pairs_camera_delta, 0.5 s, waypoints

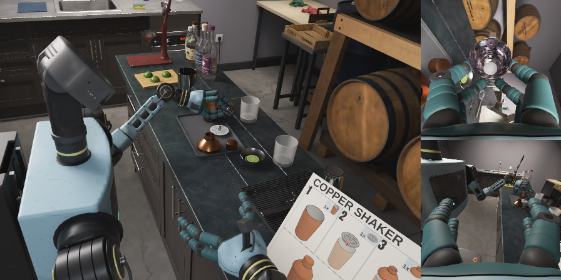R 9 148 687, -46 -46 76, 89 -30 36, 112, tips 19 -66 131, 19 66 131, -19 66 131, -19 -66 131. L 46 -119 1338, 95 24 18, 30 -74 -61, 37, tips 19 26 131, 19 -27 131, -19 -15 128, -19 14 128. Base. Camera 812, 6 -83 -55

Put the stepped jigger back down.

R: position x=+0 y=+0 z=+0 rotation rx=-0.1 ry=+0.0 rz=+0.1 | L: position x=-3 y=+59 z=-60 rotation rx=+17.8 ry=+14.3 rz=+11.7 grip=-15 thumb thumb_x=+0 thumb_y=-10 thumb_z=-3 index index_x=+0 index_y=+16 index_z=-4 middle middle_x=+0 middle_y=+4 middle_z=-1 ring ring_x=+0 ring_y=-4 ring_z=-1 | base forward=+0 left=+0 turn_left=+0.0
